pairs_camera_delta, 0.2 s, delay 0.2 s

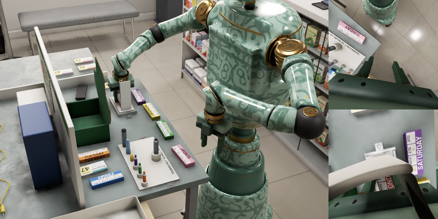R -201 -51 1871, -7 74 67, 93 -20 32, 39. L 163 128 1378, 0 83 55, 75 36 -55, 54. Base. Camera 1023, 1 -84 -55

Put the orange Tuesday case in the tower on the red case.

R: position x=+1 y=+0 z=+0 rotation rx=+0.0 ry=+0.1 rz=+0.0 grip=+31 | L: position x=+0 y=+0 z=+0
